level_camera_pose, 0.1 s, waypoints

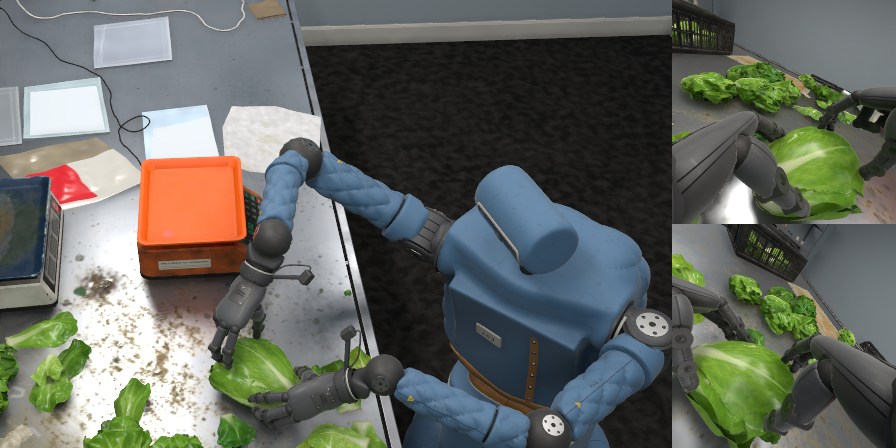R -123 1296 1190, -1 100 -1, -63 -1 -78, 73, tips 15 3 124, 28 95 124, 6 90 124, -14 42 56. L -51 1334 1122, -56 56 61, 70 -7 71, 92, tips 17 7 123, 28 -99 126, 6 -103 125, -17 -97 121. Camera 1382, 3 64 77, 100 -4 0
R469824547499600499437499422073t500500500i500500500m500500500r500500500 L487833530444556561570493571092t500500500i500500500m500500500r500500500

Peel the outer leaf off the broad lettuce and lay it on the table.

R469824548500600500438500422096t502488499i501510500m500515500r500498507 L487833531444556561570493571096t500507498i501494498m500496500r499490500
